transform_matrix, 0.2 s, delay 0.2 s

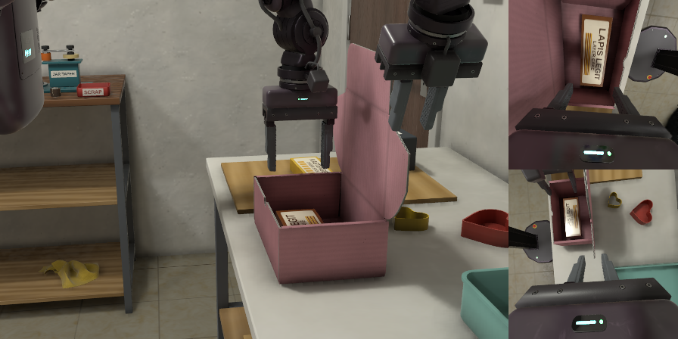R 622 -208 249, 0 42 -91, 100 1 0, 30. L 529 27 128, 0 0 -100, -100 -2 0, 76. Base. Camera 322 -965 429, 13 95 -30, 99 -14 -1
right matrix: -0.010 1.000 -0.004 0.622 0.907 0.011 0.422 -0.208 0.422 0.001 -0.907 0.249; gripper: 0.030
left matrix: 0.015 -1.000 0.001 0.529 -1.000 -0.015 -0.004 0.027 0.004 -0.001 -1.000 0.128; gripper: 0.076
base: 0.000 0.000 0.000

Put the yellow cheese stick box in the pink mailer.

right matrix: -0.010 1.000 -0.004 0.622 0.907 0.011 0.420 -0.207 0.420 0.001 -0.907 0.248
left matrix: 0.030 -1.000 -0.002 0.529 -1.000 -0.030 0.004 0.130 -0.004 0.001 -1.000 0.124
